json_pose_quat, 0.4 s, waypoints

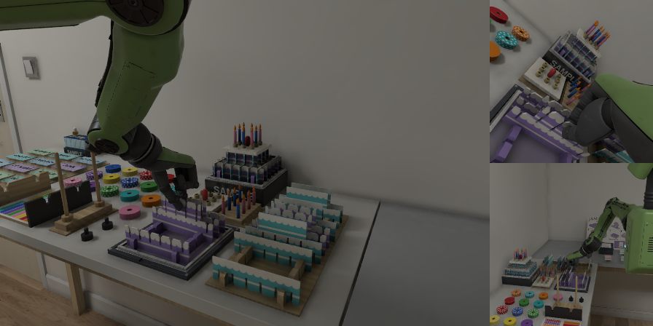R 385 -355 84, 12 -15 -98, 98 -16 14, 0, tips 15 40 124, 16 53 126, 6 44 67, -10 42 59. Base. Camera -161 -729 367, 88 37 -29, 39 -92 0
{"arm": {"position": [0.385, -0.355, 0.084], "rotation": [0.097, 0.760, 0.642, -0.005], "gripper": 0.000, "thumb": [0.015, 0.040, 0.124], "index": [0.016, 0.053, 0.126], "middle": [0.006, 0.044, 0.067], "ring": [-0.010, 0.042, 0.059]}, "base": [0.000, 0.000, 0.000]}

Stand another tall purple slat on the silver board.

{"arm": {"position": [0.384, -0.353, 0.080], "rotation": [0.096, 0.760, 0.643, -0.007], "thumb": [0.016, 0.047, 0.122], "index": [0.017, 0.046, 0.123], "ring": [-0.010, 0.041, 0.060]}}
